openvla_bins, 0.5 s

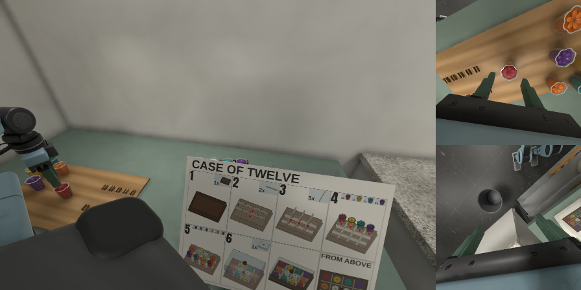R 384 340 98, -1 82 58, -74 -39 54, 110. L -530 107 581, 2 82 57, -70 -40 60, 55. Base. Head 42 35. Camera 524, 0 -82 -57

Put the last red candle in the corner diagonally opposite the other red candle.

128 128 128 128 128 128 255 127 140 136 128 128 128 128 128 128 128 128 128
